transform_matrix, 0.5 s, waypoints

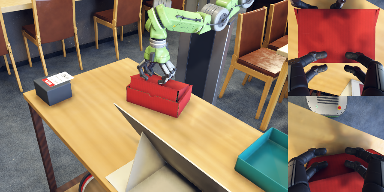R 386 -38 40, 9 21 -97, -2 98 21, 41, tips 19 -29 131, 18 28 131, -18 29 131, -18 -29 130. L 540 3 129, 1 0 -100, -1 100 0, 40, tips 18 28 131, 18 -28 130, -18 -28 130, -18 29 131. Base. Camera 1378 396 672, -74 -38 -56, -48 87 4
right matrix: -0.996 -0.020 0.086 0.386 -0.002 0.978 0.209 -0.038 -0.088 0.208 -0.974 0.040; gripper: 0.041; thumb: 0.019 -0.029 0.131; index: 0.018 0.028 0.131; middle: -0.018 0.029 0.131; ring: -0.018 -0.029 0.130
left matrix: -1.000 -0.008 0.014 0.540 -0.008 1.000 -0.002 0.003 -0.014 -0.002 -1.000 0.129; gripper: 0.040; thumb: 0.018 0.028 0.131; index: 0.018 -0.028 0.130; middle: -0.018 -0.028 0.130; ring: -0.018 0.029 0.131
base: 0.000 0.000 0.000

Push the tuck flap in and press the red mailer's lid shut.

right matrix: -0.997 0.001 0.071 0.382 0.016 0.978 0.207 -0.050 -0.069 0.207 -0.976 0.047; index: 0.018 0.029 0.131; middle: -0.018 0.029 0.130
left matrix: -1.000 -0.008 0.002 0.533 -0.008 1.000 0.004 0.007 -0.002 0.004 -1.000 0.117; middle: -0.018 -0.029 0.131
base: 0.000 0.000 0.001
